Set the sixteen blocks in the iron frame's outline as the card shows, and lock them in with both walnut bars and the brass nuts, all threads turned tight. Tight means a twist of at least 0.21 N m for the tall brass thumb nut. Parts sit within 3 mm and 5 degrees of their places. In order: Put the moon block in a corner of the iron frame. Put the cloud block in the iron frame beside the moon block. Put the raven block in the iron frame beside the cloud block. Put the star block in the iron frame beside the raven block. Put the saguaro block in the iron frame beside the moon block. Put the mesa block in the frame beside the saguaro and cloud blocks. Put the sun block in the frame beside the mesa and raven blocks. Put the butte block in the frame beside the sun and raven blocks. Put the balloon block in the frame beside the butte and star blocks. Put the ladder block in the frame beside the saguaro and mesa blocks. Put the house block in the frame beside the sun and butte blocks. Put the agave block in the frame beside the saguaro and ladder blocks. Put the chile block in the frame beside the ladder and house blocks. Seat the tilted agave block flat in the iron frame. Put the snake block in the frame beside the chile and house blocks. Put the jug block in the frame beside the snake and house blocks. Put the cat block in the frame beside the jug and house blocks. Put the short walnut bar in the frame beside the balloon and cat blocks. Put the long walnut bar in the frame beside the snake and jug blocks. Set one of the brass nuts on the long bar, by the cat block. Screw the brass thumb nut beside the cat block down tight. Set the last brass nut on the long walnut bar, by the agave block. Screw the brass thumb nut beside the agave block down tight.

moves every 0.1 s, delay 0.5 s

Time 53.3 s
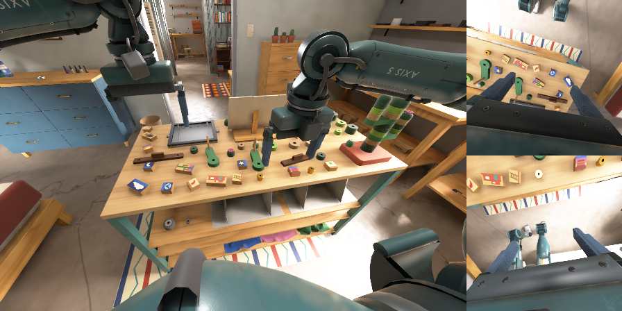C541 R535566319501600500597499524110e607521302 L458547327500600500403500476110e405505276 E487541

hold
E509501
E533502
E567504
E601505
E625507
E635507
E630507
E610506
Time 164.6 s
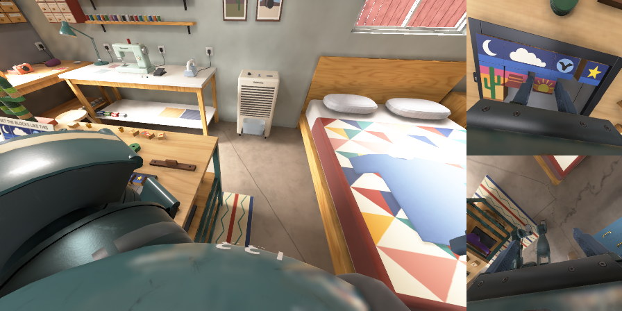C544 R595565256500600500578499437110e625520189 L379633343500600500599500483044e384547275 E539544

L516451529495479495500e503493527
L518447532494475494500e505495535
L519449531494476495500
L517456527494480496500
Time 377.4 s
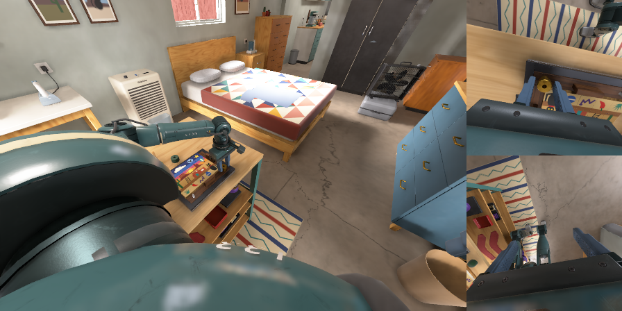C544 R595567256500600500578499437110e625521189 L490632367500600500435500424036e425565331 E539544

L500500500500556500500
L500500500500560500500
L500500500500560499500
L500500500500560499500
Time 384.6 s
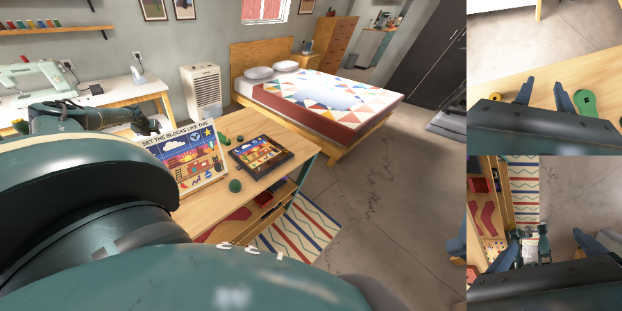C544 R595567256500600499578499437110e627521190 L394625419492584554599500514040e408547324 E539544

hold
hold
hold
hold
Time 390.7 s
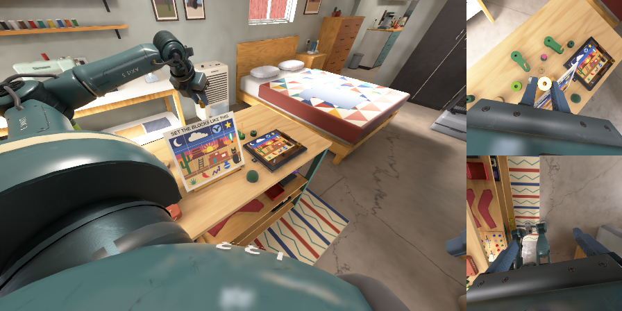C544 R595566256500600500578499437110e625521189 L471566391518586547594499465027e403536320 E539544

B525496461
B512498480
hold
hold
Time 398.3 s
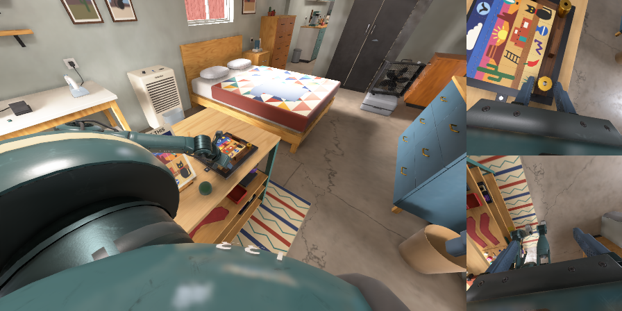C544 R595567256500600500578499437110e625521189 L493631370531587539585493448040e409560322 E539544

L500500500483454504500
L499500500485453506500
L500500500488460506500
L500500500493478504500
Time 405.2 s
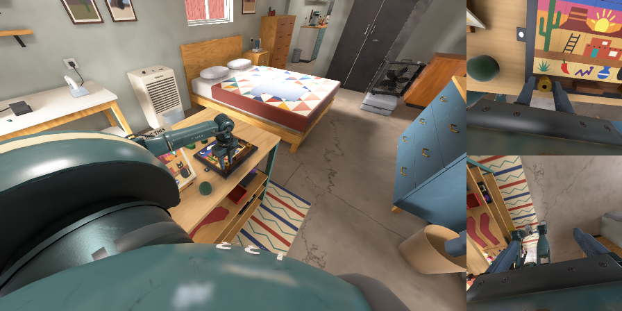C544 R595567256500600500578499437110e625521189 L493632370500600500562500579036e430577328 E539544

L500500499500561500500
L500500499500562500500
L500500499500562500500
L500500499500561499500
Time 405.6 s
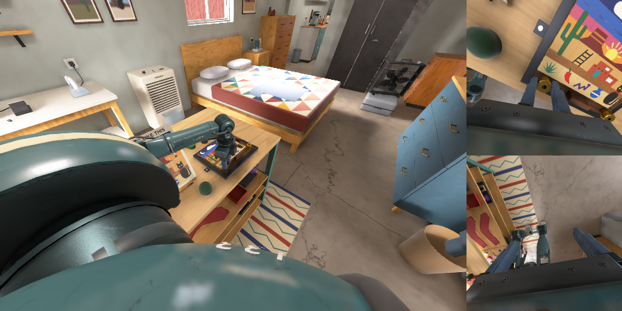C544 R595567256500600500578499437110e625521189 L493632370500600500546500589027e430577328 E539544

L499500499500561499500
L499500499500561499500
L499500499500562500500
L499500499500561500500
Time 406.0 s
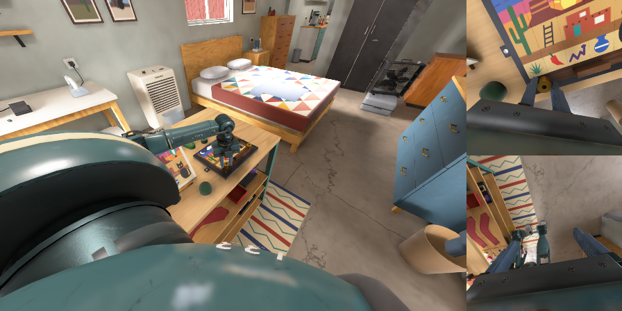C544 R595567256500600500578499437110e625521189 L493632370500600500598500520027e429574330 E539544

L499500499500562500500
L498500499500561500500
L498500499500561500500
L498500499500561500500
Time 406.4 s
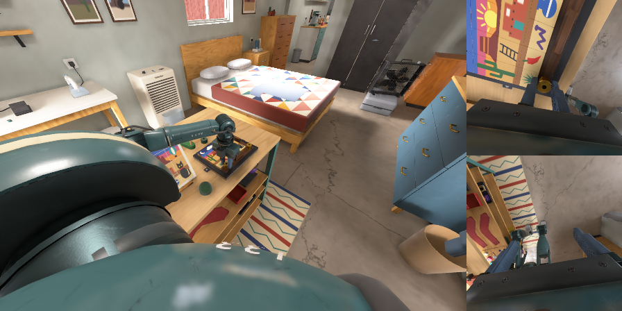C544 R595567256500600500578499437110e625521189 L493632370500600500577500436027e429570331 E539544

L498500500500562500500
L498500500500562500500
L499500500501561500500
L499500500501561500500
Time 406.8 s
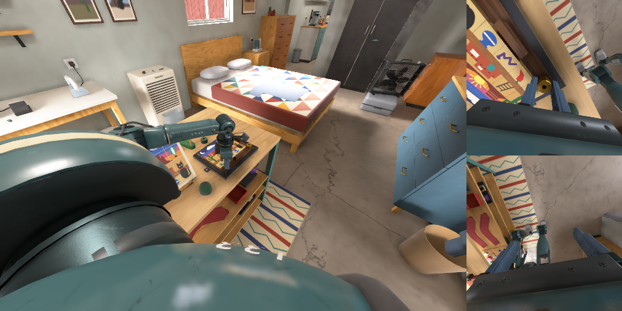C544 R595567256500600500578499437110e625521189 L493632370500600500498500400027e429568332 E539544

L499500500500561499500
L499500500500561499500
L499500500500561500500
L499500500501557500500
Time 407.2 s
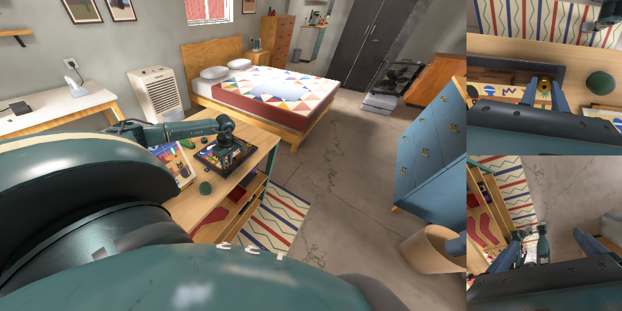C544 R595567256500600500578499437110e625521189 L493632370500600500421500439027e428566333 E539544

L500500500500537500500
L500500500500514500500
hold
hold
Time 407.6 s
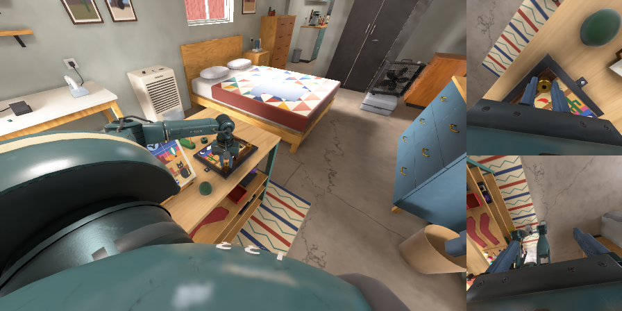C544 R595567256500600500578499437110e625521189 L493632370500600500401500512027e428564334 E539544

L500500500500475500510
L500500500500450500509
L500500500500440500500
L500500500500439500500
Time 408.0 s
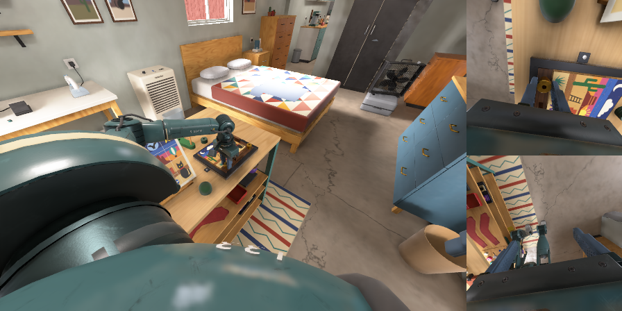C544 R595567256500600500578499437110e625521189 L493632370500600500429500570027e428563334 E539544

L500500500499439500500
L500500500499439500500
L500500500500439500500
L500500500500439500500
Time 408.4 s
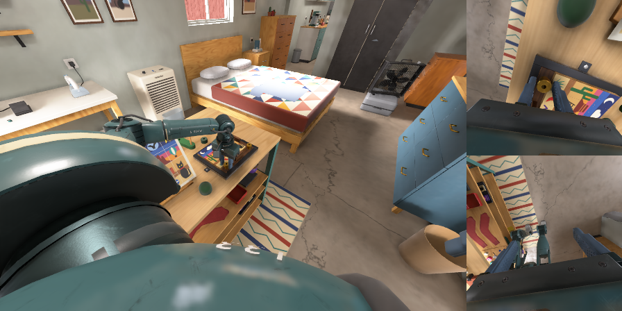C544 R595567256500600500578499437110e625521189 L493632370500600500409500542036e428564334 E539544

L500500500499439500500
L500500500499439501500
L500500500500439501500
L500500500500439500500
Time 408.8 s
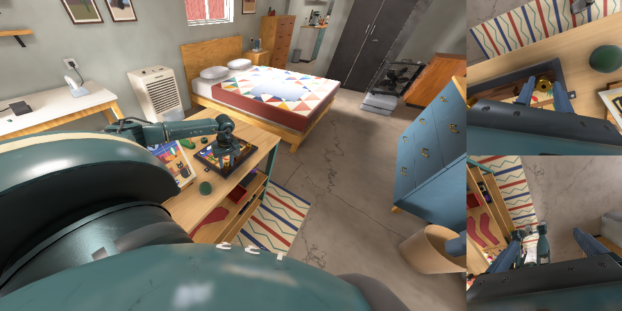C544 R595567256500600500578499437110e625521189 L493632370500600500410500456036e428566333 E539544

L500500500500439500500
L500500500500439500500
L500500500500439501500e501509496
L500500500499439500500
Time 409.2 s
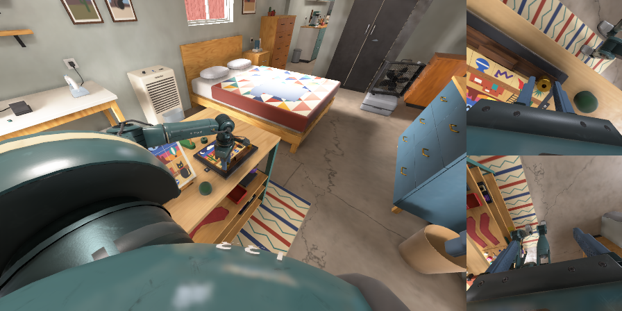C544 R595567256500600500578499437110e625521189 L493632370500600499478499402036e428567333 E539544

L500500500499439500500
L500500500500439501500
L501500500500439501500
L500500500500439500500
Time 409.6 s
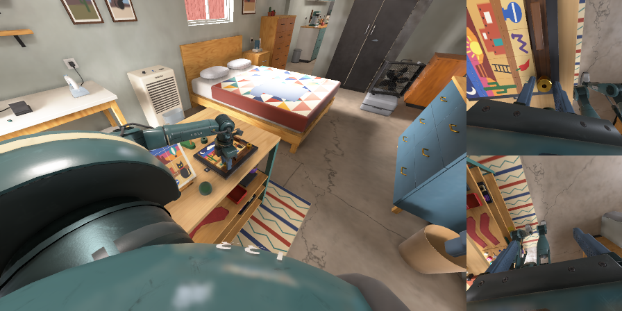C544 R595567256500600500578499437110e625521189 L493632370500600500562500422036e428569332 E539544

L500500500500439500500
L500500500499439500500
L500500500499439500500
L500500500500447500464
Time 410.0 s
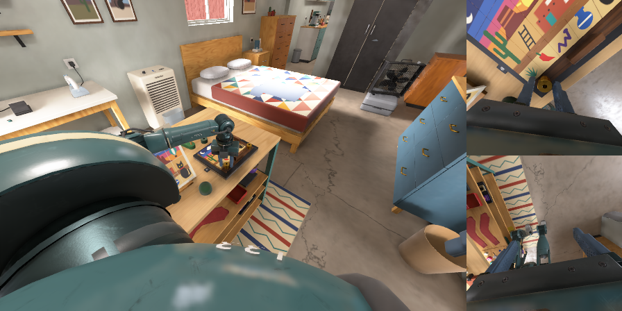C544 R595567256500600500578499437110e625521189 L493632370500600500600500500036e429573330 E539544

L500500500500489501500
L500500500500534500500
L500500499500557500500
L500500499500561500500
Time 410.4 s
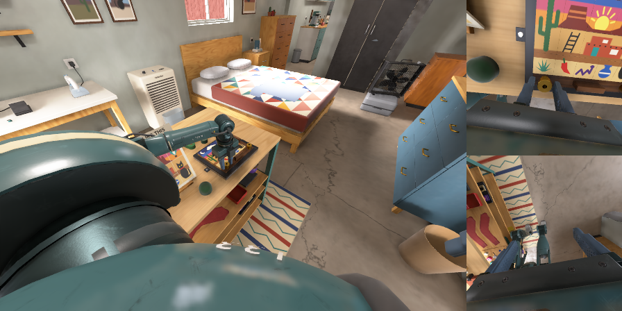C544 R595567256500600500578499437110e625521189 L493632370500600500571500570036e430576329 E539544

L500500499500561500500
L500500499500561500500
L500500499500561499500
L500500499500562499500
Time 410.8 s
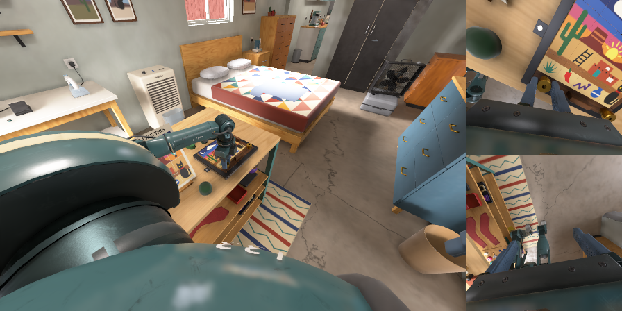C544 R595567256500600500578499437110e625521189 L493632370500600500547500588027e430577328 E539544

L500500499500561499500
L499501499500561499500
L499501499500562499500
L499501499500562500500
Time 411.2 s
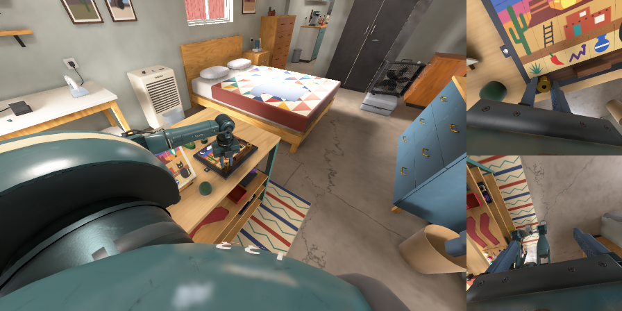C544 R595567256500600500578499437110e625521189 L493632370500600500598500520027e429573330 E539544

L499501499500561500500
L499501499500561500500
L499501499500561500500
L499501500500561500500
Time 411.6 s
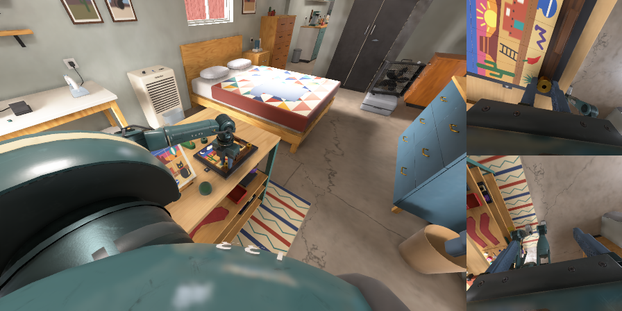C544 R595567256500600500578499437110e625521189 L493632370500600500577500436027e429570331 E539544

L499501500500561500500
L499500500500561499500
L499500500500561499500
L499500500501561499500
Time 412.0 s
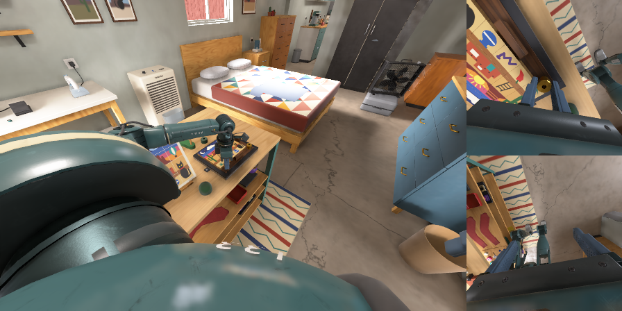C544 R595567256500600500578499437110e625521189 L493632370500600500498500400027e429568333 E539544

L499500500501561499500
L499500500501562500500
L499500500500561500500
L500500500500557500500
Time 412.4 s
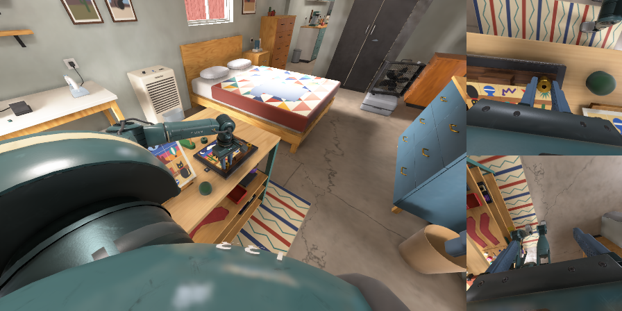C544 R595567256500600500578499437110e625521189 L493632370500600500421499439027e428566333 E539544

L500500500500536500500
L500500500500514500500
hold
hold
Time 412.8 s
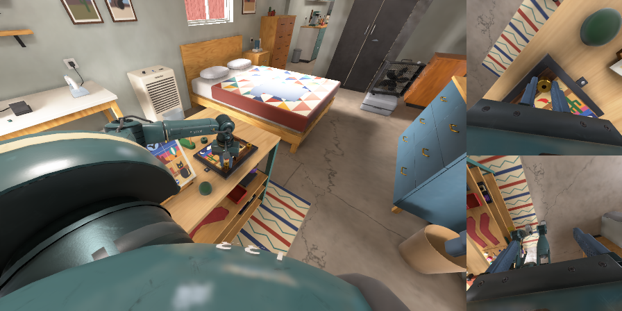C544 R595567256500600500578499437110e625521189 L493632370500600500401500512027e428564334 E539544

L500500500500475500510
L500500500500450500509
L500500500500440500500
L500501500500440500500
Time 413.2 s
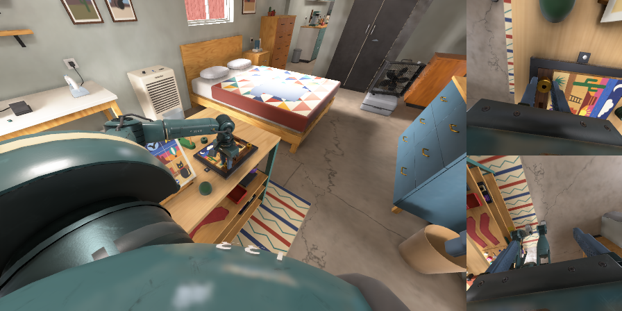C544 R595567256500600500578499437110e625521189 L493632370500600500429500570027e428563334 E539544

L500500500500439500500
L500500500499439500500
L500500500499439500500
L500500500500439500500
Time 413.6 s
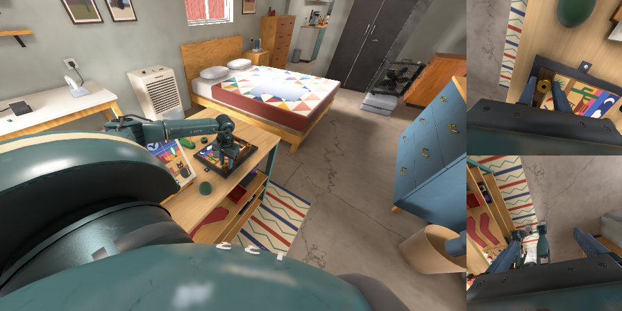C544 R595567256500600500578499437110e625521189 L493632370500600500409500542036e428564334 E539544

L500500500500438501500
L500500500499439501500
L500500500500439500500
L500500500500439500500
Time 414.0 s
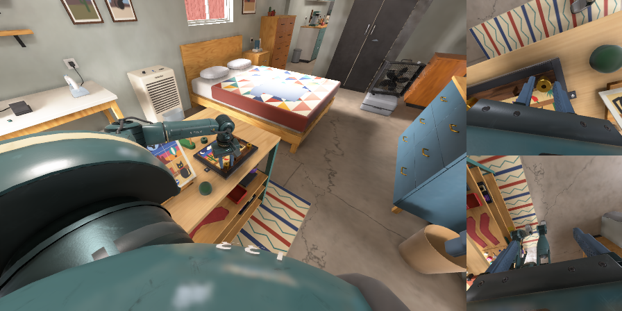C544 R595567256500600500578499437110e625521189 L493632370500600500406500466036e428565333 E539544

L500500500500439500500
L500500500500439500500
L500501500500439501500e501510496
L501500500499439500500
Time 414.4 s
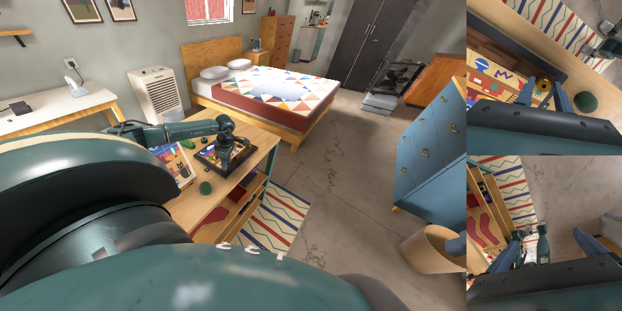C544 R595567256500600500578499437110e625521189 L493632370499600500467500405036e429567333 E539544

L500500500499439500500
L499500500500439501500
L500500500500439501500
L501500500500439500500
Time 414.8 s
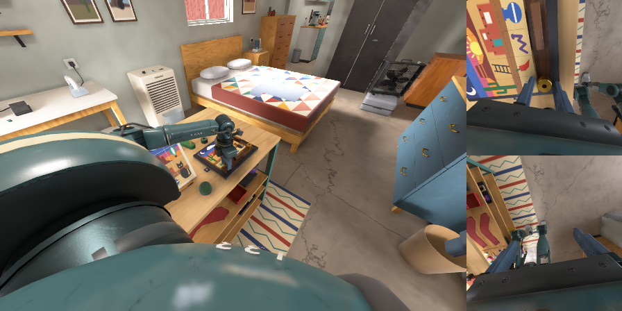C544 R595567256500600500578499437110e625521189 L493632370500600500562500422036e428569332 E539544

L500500500500439500500
L500500500500439500500
L500500500499439500500
L501500500499448500464
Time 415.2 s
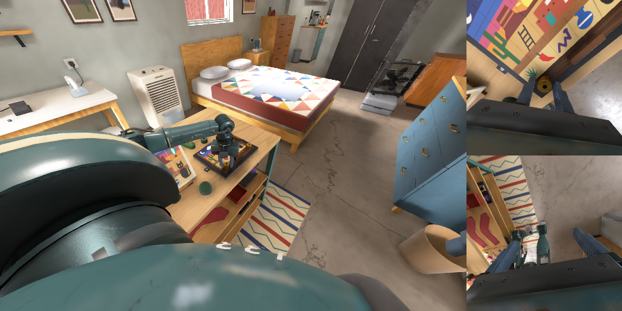C544 R595567256500600500578499437110e625521189 L493632370500600500599500488036e429573330 E539544

L500500500500489500500
L500500500500533500500
L500500500500556500500
L500500500501561500500
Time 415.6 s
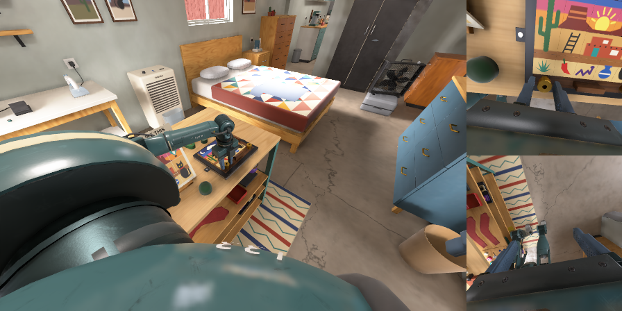C544 R595567256500600500578499437110e625521189 L493632370500600500563499578036e429576329 E539544

L500500500501561500500
L500500500501561500500
L500500500500562499500
L500500500500561499500
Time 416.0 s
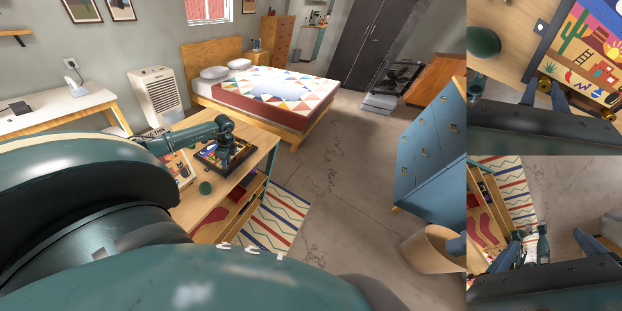C544 R595567256500600500578499437110e625521189 L493632370501600500546500589027e430577328 E539544

L500500500500561499500
L500500500500561499500
L500500500500561499500
L500500500500562499500
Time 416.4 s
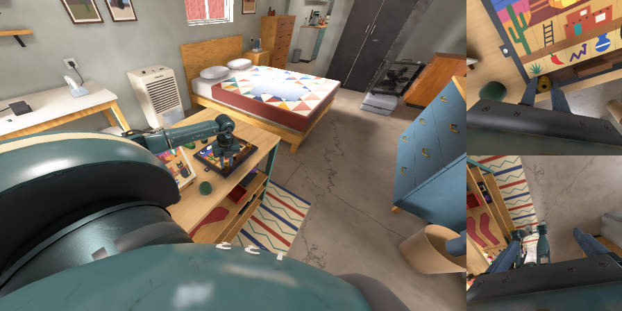C544 R595567256500600500578499437110e625521189 L493632370500600500598500520027e429573330 E539544

L500500500500562499500
L500500500500561499500
L500500500500561499500
L500500500500561499500
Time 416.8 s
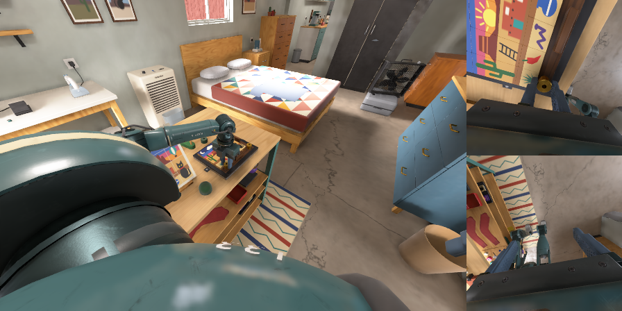C544 R595567256500600500578499437110e625521189 L493632370499600500577500436027e429570332 E539544

L500500500500561500500
L500500500501561500500
L500500499501561499500
L500500499500561499500
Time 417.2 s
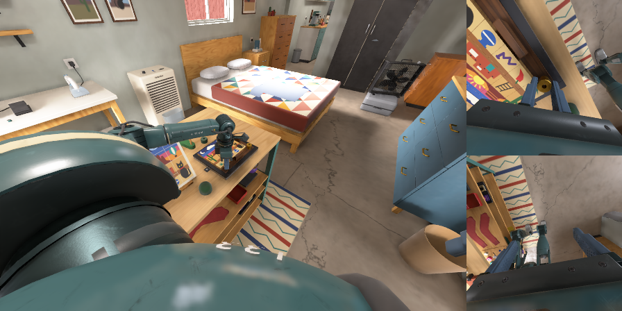C544 R595567256500600500578499437110e625521189 L493632370500600500498500400027e429568333 E539544

L500500499500561500500
L500500499500561500500
L500500499500561499500
L499500499500557499500
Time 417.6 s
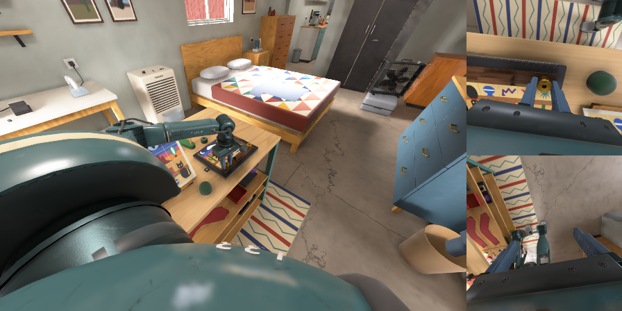C544 R595567256500600500578499437110e625521189 L493632370499600500421500439027e429566333 E539544

L499500499500537500500
L500500499500514500500
hold
hold
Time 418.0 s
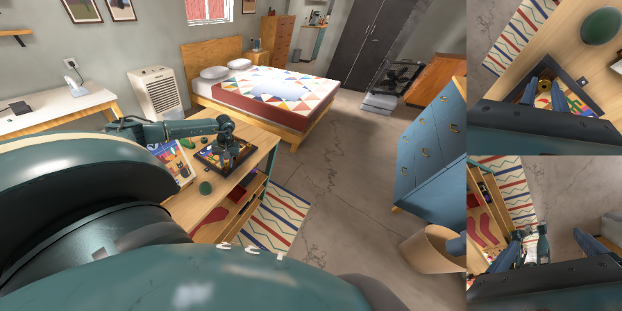C544 R595567256500600500578499437110e625521189 L493632370500600500401500513027e428564334 E539544

L500500500500475500510
L500500500499450500509
L500500500499439500500
L500500500500439501500
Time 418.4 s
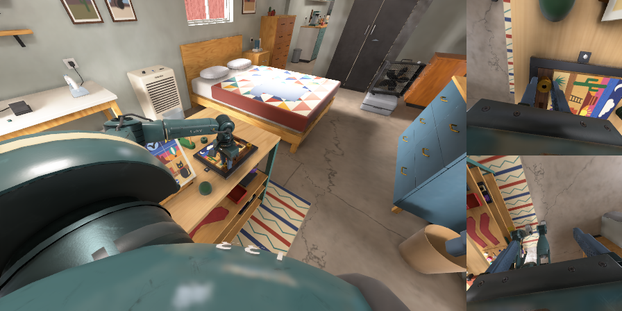C544 R595567256500600500578499437110e625521189 L493632370500600500429500571027e428563334 E539544

L500500500500439501500
L500500500500439500500
L500500500500439500500
L500500500500439500500
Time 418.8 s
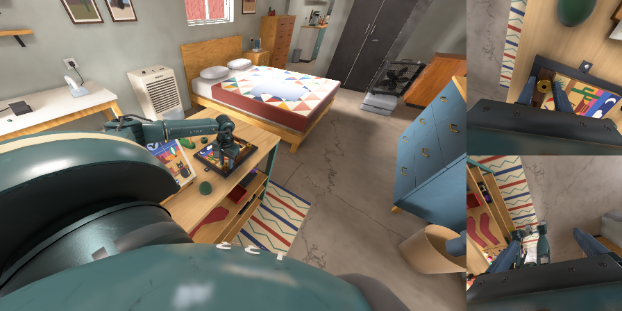C544 R595567256500600500578499437110e625521189 L493632370500600500410500543037e428564334 E539544

L500500500500439500500
L500500500499439500500
L500500500499439500500
L500500500500439500500
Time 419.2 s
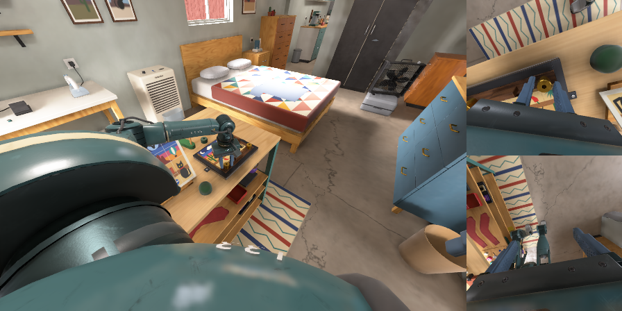C544 R595567256500600500578499437110e625521189 L493632370500600500410500456036e428565333 E539544

L500500500500439501500
L500499500500438500500
L500500500500439500500
L500500500500439500500
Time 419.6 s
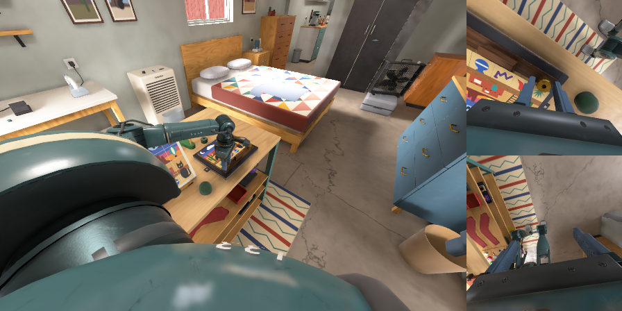C544 R595567256500600500578499437110e625521189 L493632370500600500478500403036e429567333 E539544

L500501500499439500500e502510496
L500500500499439500500
L500500500499439501500
L500500500500439501500
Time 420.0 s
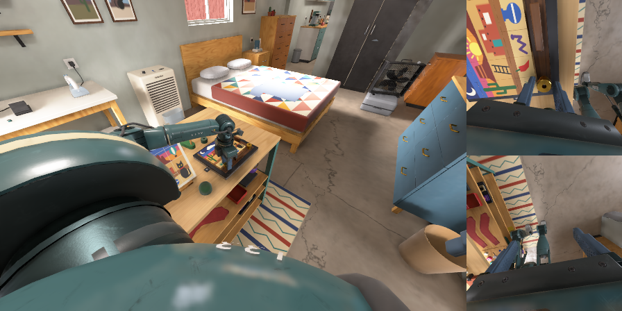C544 R595567256500600500578499437110e625521189 L493632370500600500562500422036e429569332 E539544

L500501500500439501500
L500500500500439500500
L500500500500438500500
L500500500500447500464
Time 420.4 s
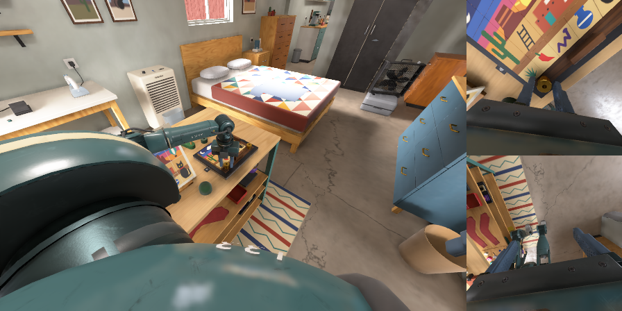C544 R595567256500600500578499437110e625521189 L493632370501600500600499499036e429573330 E539544

L500500500500488500500
L500500500500534500500
L500500500500556500500
L500500500500561500500
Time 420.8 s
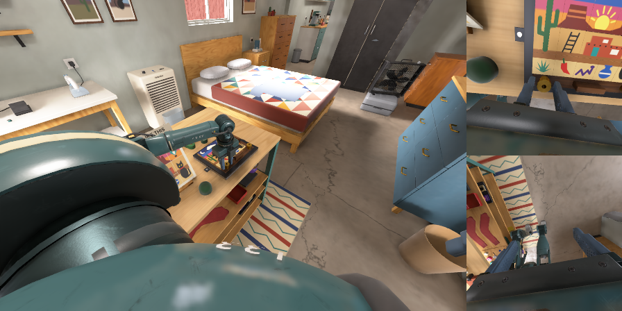C544 R595567256500600500578499437110e625521189 L493632370500600500571500570036e430576329 E539544

L500500500500561500500
L500500500500561500500
L500500500500561500500
L500500500500561499500
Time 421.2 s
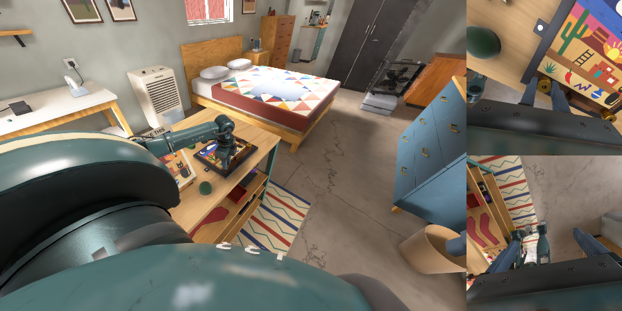C544 R595567256500600500578499437110e625521189 L493632370500600500546500589027e430577328 E539544

L500500500500561499500
L500500500501561499500
L500500500501561499500
L500500500500561499500
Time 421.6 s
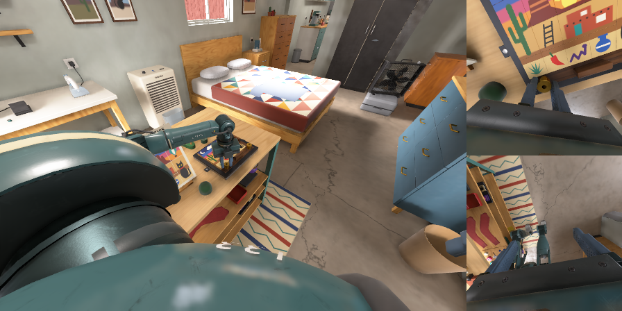C544 R595567256500600500578499437110e625521189 L493632370500600500595500531027e429573330 E539544

L500500500500561500500
L499500500500561500500
L499500500500561500500
L499500500500561500500
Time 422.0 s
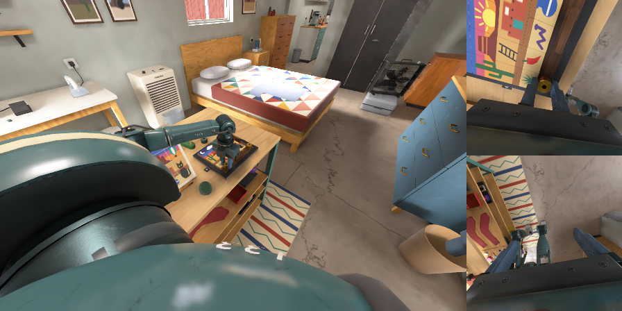C544 R595567256500600500578499437110e625521189 L493633370500600500577500436027e429570332 E539544

L500500500500560499500
L500500500500561499500
L500500500501561500500
L500500500501561500500
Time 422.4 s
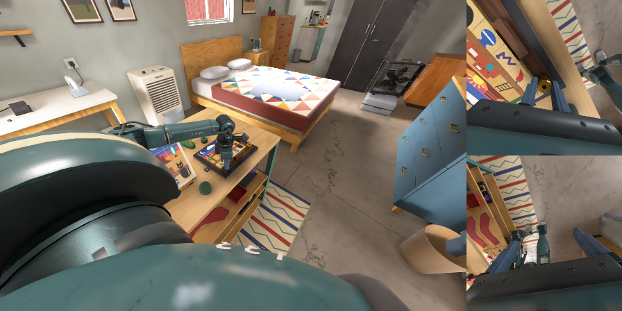C544 R595567256500600500578499437110e625521189 L493633370500600500510500401027e429568333 E539544

L500500500500561499500
L500500500500561499500
L500500500500561499500
L500500500501558500500
